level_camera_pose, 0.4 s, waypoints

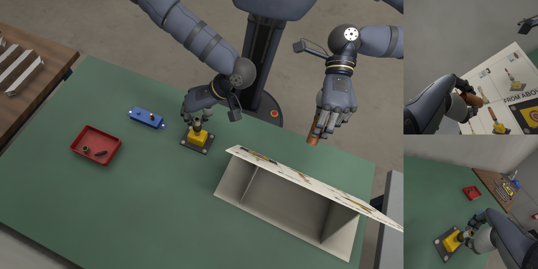R -11 695 402, 0 100 0, -100 0 -2, 12, tips 15 34 124, 24 62 125, 5 60 125, -10 43 56, -22 42 51. L 289 586 313, -10 88 -46, 17 47 86, 20, tips 14 -28 124, 24 -63 125, 6 -62 125, -10 -43 56, -22 -42 51. Camera 830, 0 89 45, 100 0 0
R497674350500600500400500498012t500500500i500500500m500500500r500500500l500500500 L572647328490588454517547586020t500500500i500500500m500500500r500500500l500500500

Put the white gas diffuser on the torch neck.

R497674351500600500400500498024t500493500i500505500m500506500r500499502l500500502 L572646328490589455518546587005t503483495i498510497m500508497r499500500l501501501
